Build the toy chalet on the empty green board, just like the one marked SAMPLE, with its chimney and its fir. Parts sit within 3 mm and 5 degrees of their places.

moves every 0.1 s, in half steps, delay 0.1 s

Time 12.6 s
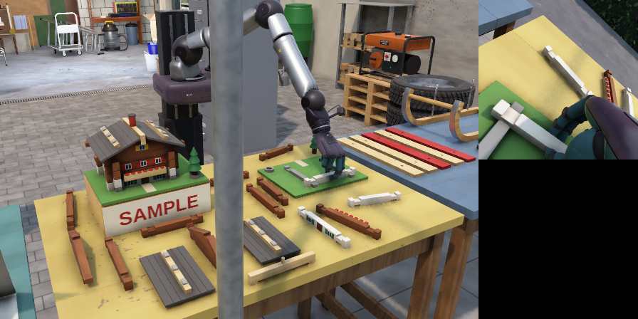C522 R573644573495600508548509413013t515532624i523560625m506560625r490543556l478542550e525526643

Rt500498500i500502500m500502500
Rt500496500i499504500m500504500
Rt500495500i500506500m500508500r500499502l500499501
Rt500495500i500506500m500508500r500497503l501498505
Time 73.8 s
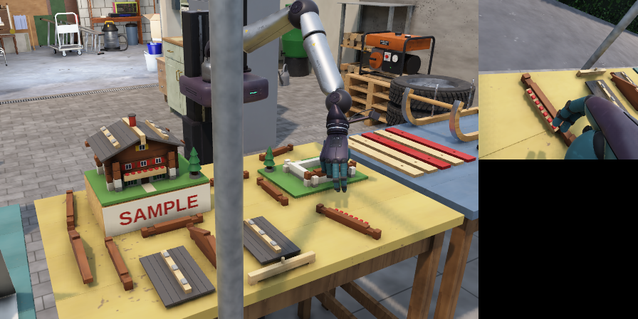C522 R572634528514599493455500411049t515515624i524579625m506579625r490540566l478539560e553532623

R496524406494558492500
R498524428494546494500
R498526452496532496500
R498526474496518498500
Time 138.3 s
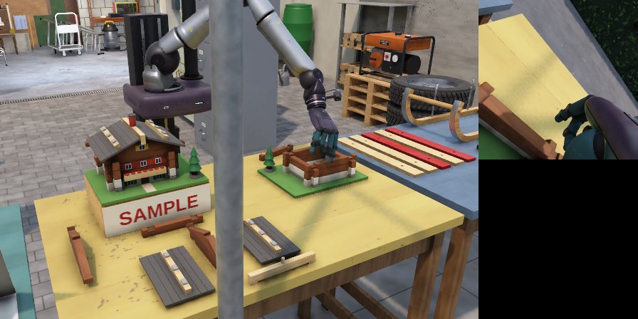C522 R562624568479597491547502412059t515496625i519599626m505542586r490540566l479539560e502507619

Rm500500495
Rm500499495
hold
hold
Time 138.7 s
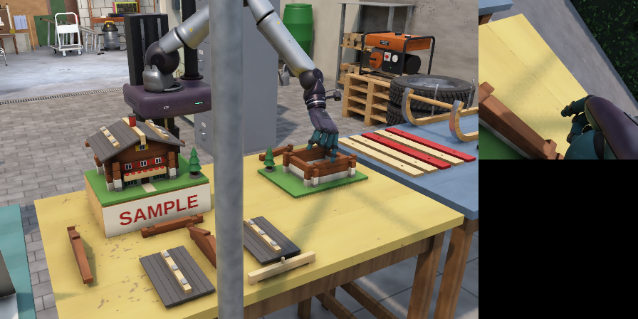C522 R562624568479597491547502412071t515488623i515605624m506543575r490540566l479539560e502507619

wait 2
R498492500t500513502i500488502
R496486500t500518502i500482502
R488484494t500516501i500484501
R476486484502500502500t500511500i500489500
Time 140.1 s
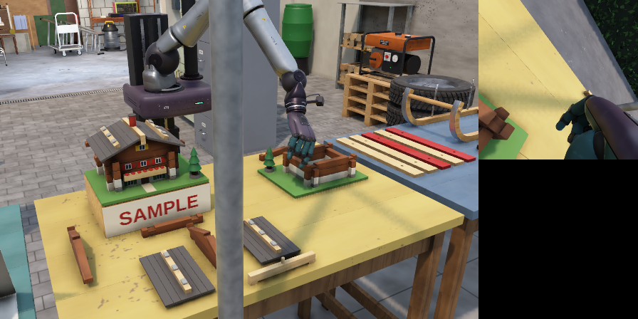C522 R536623548469595496544511411027t515517624i515576625m506544574r490540566l479539560e493501606

R384506415506506512500t500497500i500504500m500500501r500500501l499500500e462494434
R384506415506506514500t499493501i499508501r500500501l500500501e462498432
R384506413506504514500r500500501e460500430
R382506413506504514500e460502432
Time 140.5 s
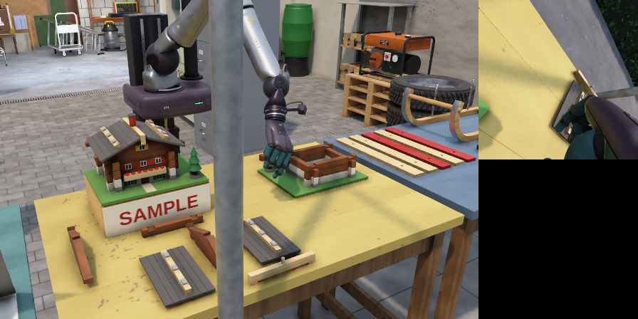C522 R514625532461592501539518410028t515517624i515576625m506544574r490540566l478539559e487500596

R382508415506504514500e458506432
R382510415504504514500e458512432
R384514415504506512500e458518432
R388520417504506512500
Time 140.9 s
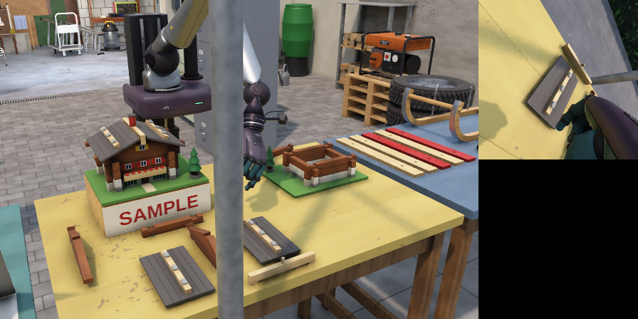C522 R497626520454589505536524410028t515517624i515577625m506544574r490540566l479539559e479501584

R400532426504504510500
R414542440504502510500
R436542462
R454534484502502504500
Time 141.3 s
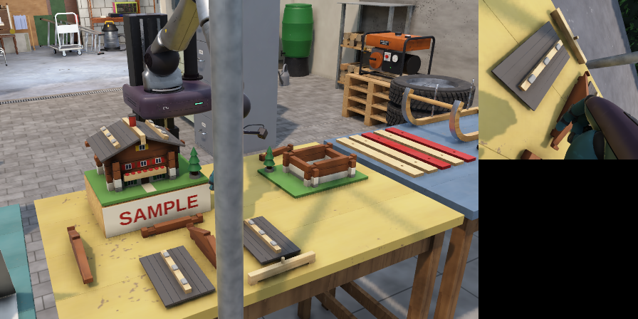C522 R481632509449586509532528410028t515517624i515577625m506544574r490540566l479539559e475507575

R468524506
R474518518
R480512524
R484510520
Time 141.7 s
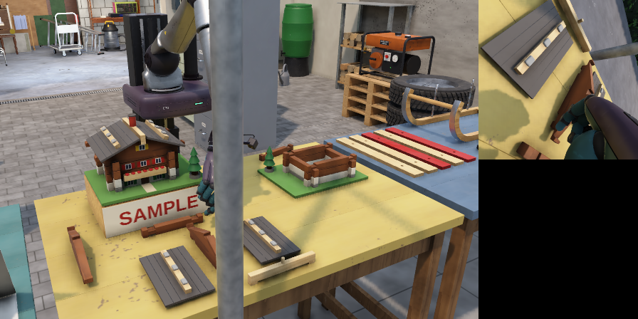C522 R475636509448585510531529410028t515517624i515577625m506544574r490540566l479539559e477508574

R488504512
R492502506
hold
hold
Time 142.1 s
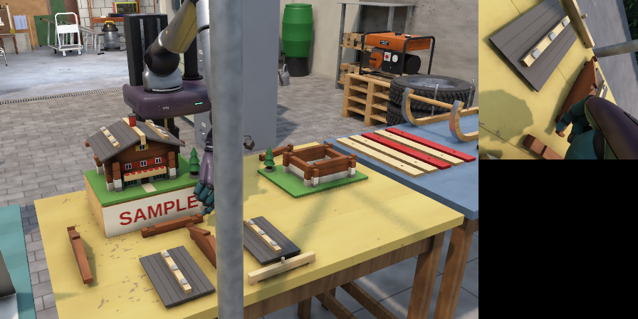C522 R474637511448585510531529410028t515517624i515577625m506544574r490540566l479539559e478508575

hold
hold
hold
R500500502
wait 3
R496512506t500507500i500495500
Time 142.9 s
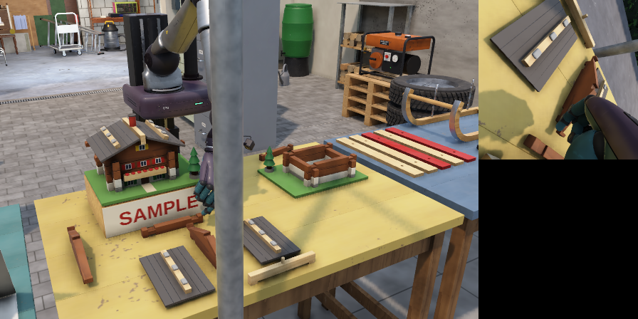C522 R474637511448585510531529410028t515517624i515577625m506544574r490540566l479539559e478508575

R492524510
R492536512i500495500
R492538510t500505500i500495500
R492536508t500504500i500495500
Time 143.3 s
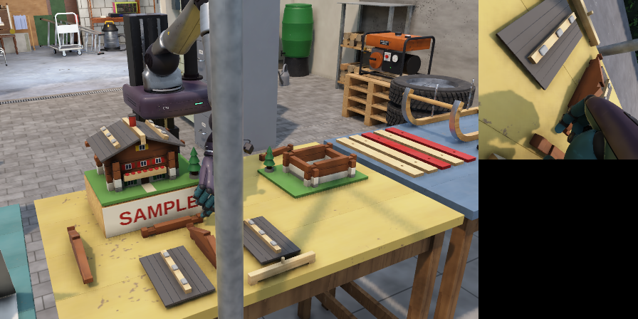C522 R473643513448585510531529410017t515525624i515571625m506544574r490540566l479539559e482512575

R494532506t500504500i500495500
R494524504t500504500i500495500
R498516502t500505500i500495500
R498508502t500505500i500495500
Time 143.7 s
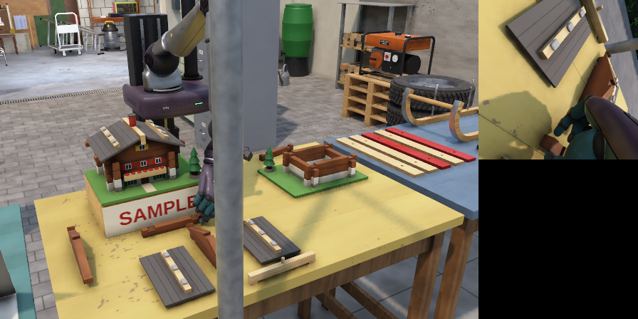C522 R472647513448585510531529410009t515530625i515565626m506544574r490540566l479539559e485516575

Rt500504500i500494500
Rt500500499i500496500
Rt500504499i500495499m500500499r500500499
Rt501509497i501492497m500500497r500500497l500500498
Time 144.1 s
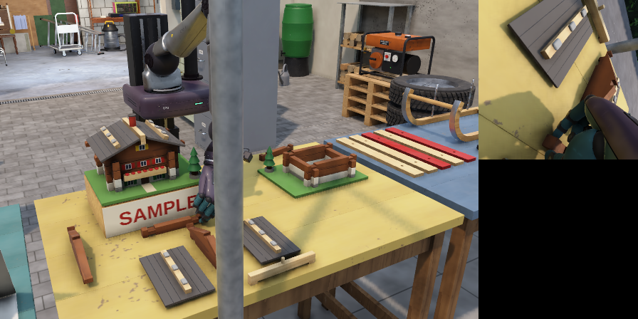C522 R473647513448585510531529410008t515530624i515562626m506544574r490540566l479539559e486516575

Rt501510497l501500497
Rt501511497i501492497m500500497r500500497
Rt501510498m500500497r500500497l501501497
R500498502t501509498m500500497r500500497
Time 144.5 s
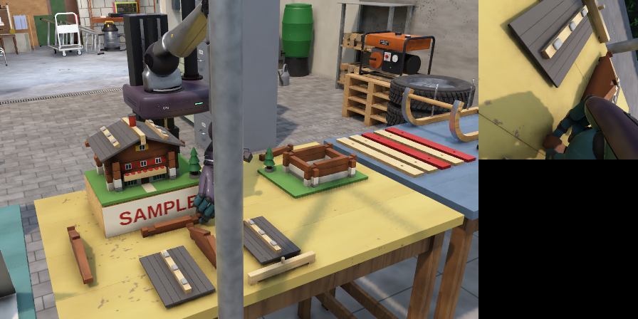C522 R473647513448585510531529410006t515532624i515562625m506544570r490540562l479539556e486516575

R504498504i501491498m500500497r500500497l500500498
R514496510m500500497r500500497l500500498
R526496516
R538498524498498500500m500500497r500501497l500501498
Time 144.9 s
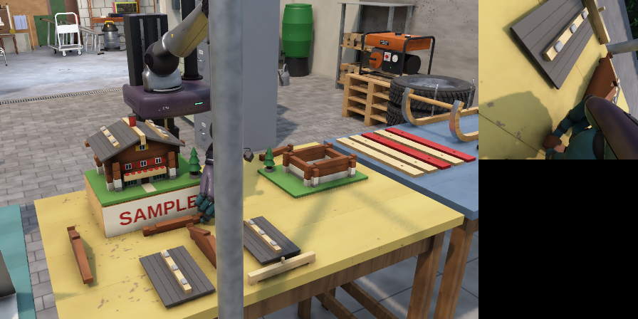C522 R475647514448585510531529410006t515532624i515562626m506544567r490540559l479540553e487516576

R550498530
R558500536496498498500e534502536
R566498540494498496500m500500497r500501499l500501499e538502542
R570498542492496496500
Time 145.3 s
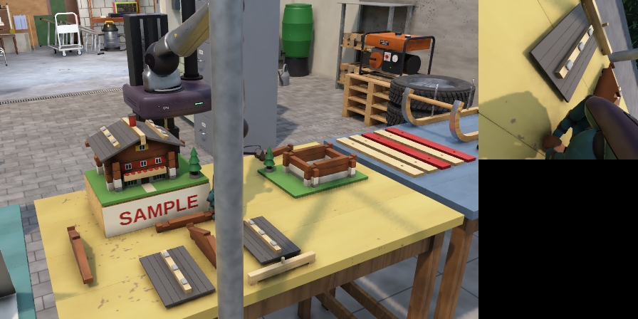C522 R484647520449586507532527409006t515532624i515562626m506544565r490541557l478541552e492516582

R572498544490494494500
R570498544490494494500m500501499r499501499l500501499
R566498542488494494500
R558498538488494494500
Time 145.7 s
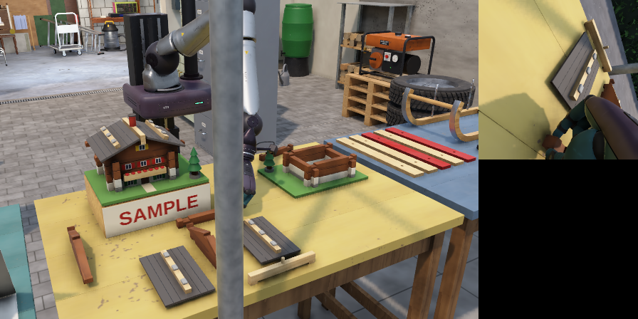C522 R497647526451587501536521409006t515532624i515562626m507545562r490542556l478542551e501518593

R550500534490494494500
R540498526492494494500
R528500520494496496500
R516500512494496498500
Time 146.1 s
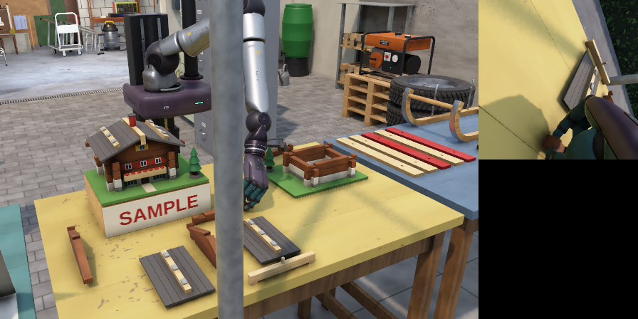C522 R504647530454589494540515409006t515532624i515562626m507545562r490542556l478542551e507521603

R506500506496498498500
R502500502
hold
hold
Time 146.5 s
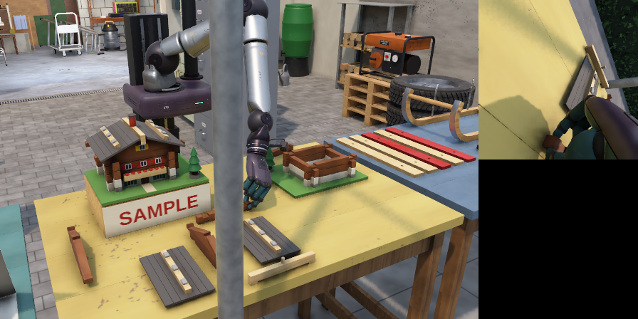C522 R506647531455589493540513409006t515532624i515562626m507545562r490542556l478542551e509522606

hold
Rt501504499i501495498
Rt500499500i500499500
Rt500498500i500502500
Rt500496500i500504500
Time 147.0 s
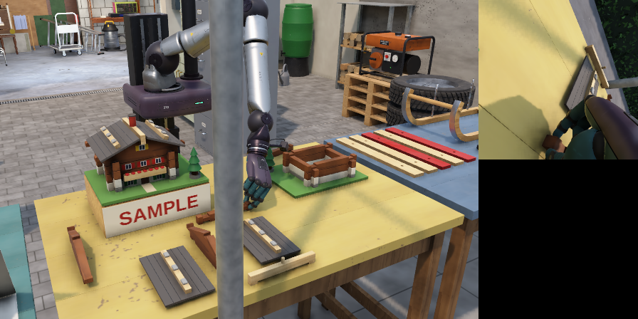C522 R506647531455589493540513409008t515531624i515563626m507545562r490542556l478542551e509522606

Rt500493500i500508500m500500502r500499502l500499501
Rm500497504r500498506l501497503
Ri499504500m500498508r500499505l501498506
Ri500500499m500498508l501499504
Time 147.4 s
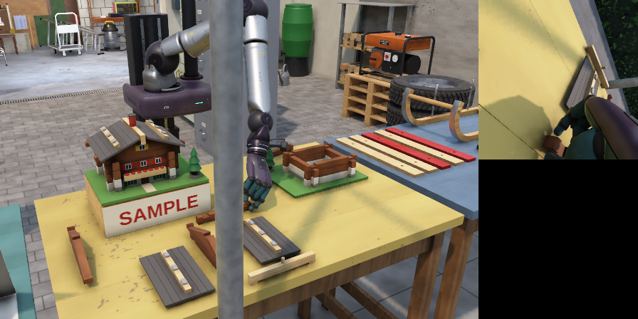C522 R506647531455589493540513409017t515525624i515571626m507543566r490540560l478540554e509522606

Rm500500506r500500502l500500502
Ri500499500m500501504r500500502l500500502
Rm500500502
Rm500501502r500500502
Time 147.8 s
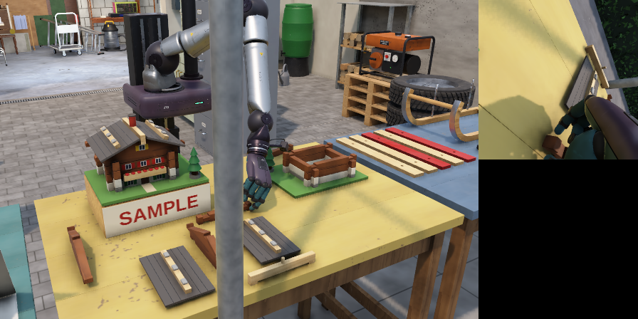C522 R506647531455589493540513409018t515524624i515570626m507543574r490540564l478540558e509522606

Rr500500502l500500502
Rr500500502
R496496502r500500502l501500501
R496490502l501500501
R498478502
R498458500
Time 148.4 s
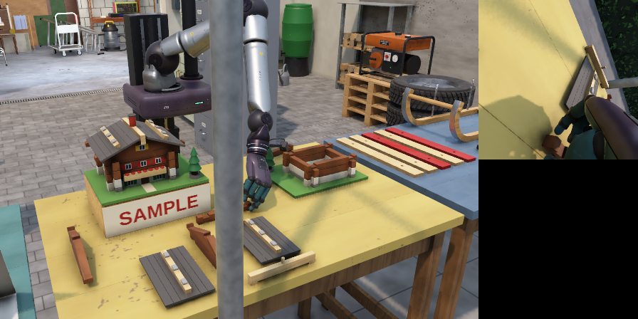C522 R506646531455589492540513409018t515524624i515570626m507544574r490540566l479540559e509521606

R498444500
R496452500
hold
hold
